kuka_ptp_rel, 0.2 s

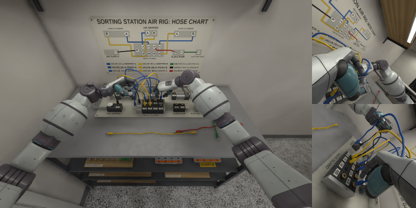R joints 49 24 -34 86 72 -65 -66, 770 -37 101, 38 17 -91, 3 98 20, 21, tips 21 37 153, 34 78 154, 9 79 154. L joints 36 40 -28 93 125 -51 -1, 653 103 236, -33 -92 -21, -91 37 -20, 0, tips 24 -45 133, 28 -66 135, 9 -56 78. Torso joints 563. Base. Head 0 45. Camera 117 0 666, 71 0 -71, 0 -100 0

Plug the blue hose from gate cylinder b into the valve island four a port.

R: GRIP(20.2)
